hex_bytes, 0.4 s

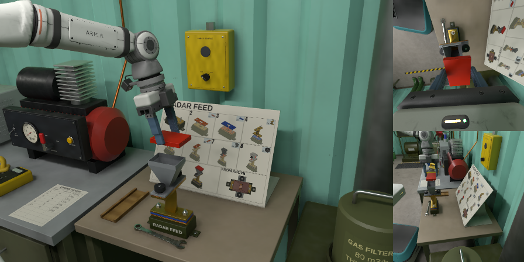R -90 327 789, 22 97 -10, 49 -2 87, 57. Camera 612, -2 38 93, 100 5 0

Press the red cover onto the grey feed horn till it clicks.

83B79697A7E280477594A
